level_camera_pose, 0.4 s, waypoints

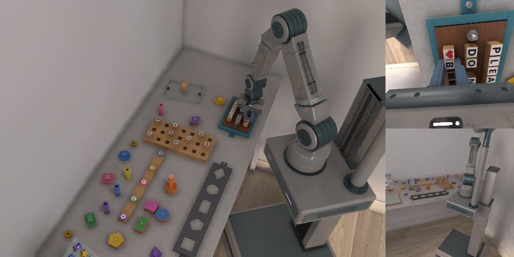R 313 1372 1264, 0 100 0, -92 0 38, 18. Base. Camera 1413, 4 75 66, 100 -5 0
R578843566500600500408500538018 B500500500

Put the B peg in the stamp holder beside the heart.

R578843566500600500408500538028
